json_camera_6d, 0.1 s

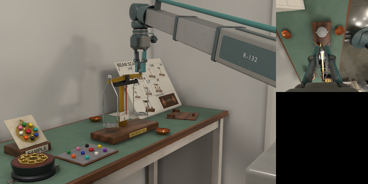R 10 -97 1389, 1 99 16, 80 9 -60, 14. Base. Camera 385, 0 -99 -16
{"arm": {"position": [0.010, -0.097, 1.389], "rotation": [0.604, -0.130, 0.786, 0.797, 0.092, -0.597], "gripper": 0.014}, "base": [0.000, 0.000, 0.000]}

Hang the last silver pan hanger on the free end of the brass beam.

{"arm": {"position": [0.010, -0.092, 1.390], "rotation": [0.604, -0.127, 0.787, 0.797, 0.097, -0.596], "gripper": 0.000}, "base": [0.000, 0.000, 0.000]}
